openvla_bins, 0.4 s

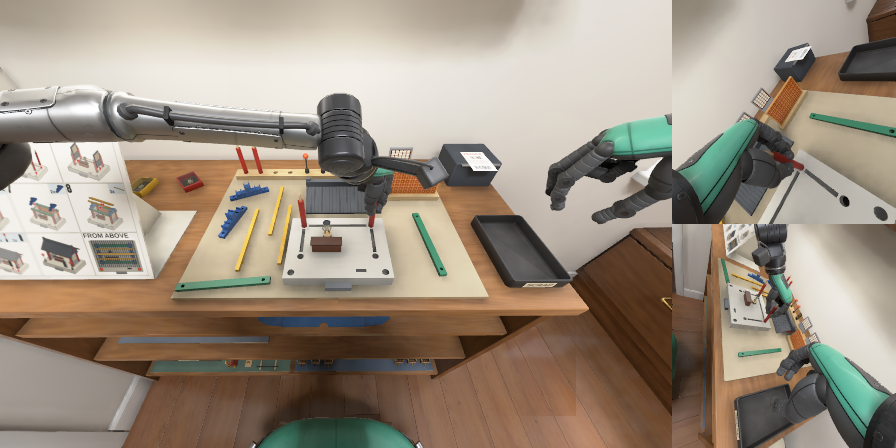R 330 -24 301, -1 67 74, -77 -48 43, 31, tips 15 24 124, 24 69 125, 6 70 125, -10 40 66, -21 39 60. L 74 -32 443, 2 65 76, -51 66 -55, 2, tips 15 -39 124, 23 -55 125, 6 -58 125, -10 -43 56, -22 -42 51. Base. Head 0 33. Camera 391, 0 -68 -73

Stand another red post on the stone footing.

128 128 128 128 128 128 81 128 128 128 128 128 128 128 128 128 128 128 128 128 128 128 128 132 133 128 128 128 0 128 128 128 128 128 128 128 128 128 128 128 128 128 128 128 128 128 128 128 128
